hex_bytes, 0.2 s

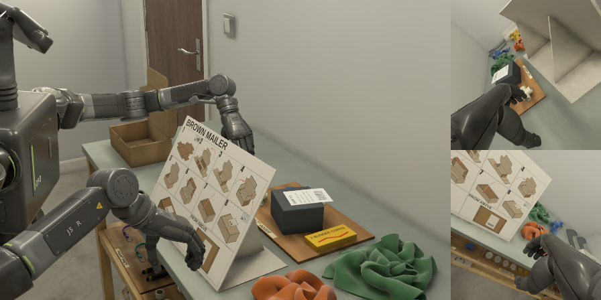R -109 614 875, 0 100 1, 93 0 37, 50, tips 15 14 124, 21 79 125, 4 79 126, -13 80 122, -27 82 109. L 15 647 1450, -1 100 0, -43 0 90, 82, tips 15 2 125, 21 -95 125, 4 -95 125, -13 -95 121, -27 -95 107. Base. Camera 1571, 0 39 92, 100 1 0

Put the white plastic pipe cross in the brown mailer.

7FC8038028008008007AD80080080080080080080080080080080080080080080079E64F850800800800257800800800800800800800800800800800800800800800800800800
